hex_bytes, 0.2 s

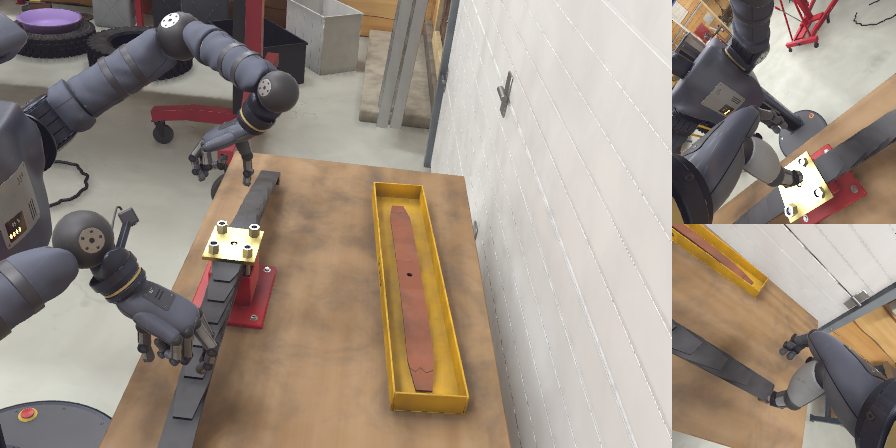R -168 692 714, 0 100 0, 99 0 -10, 61, tips 15 9 125, 24 85 126, 6 85 126, -10 40 66, -22 39 60. L -163 649 1176, 0 100 0, 98 0 -19, 72, tips 15 -3 125, 23 -90 126, 6 -91 126, -10 -40 66, -21 -39 59. Base. Camera 892, 5 53 85, 100 -8 0

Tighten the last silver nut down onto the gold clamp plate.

8008008008008008005C18008008008008008008008008008008008008008008009787F975E7F38032F13F0800800800800800800800800800800800800800800800800800800
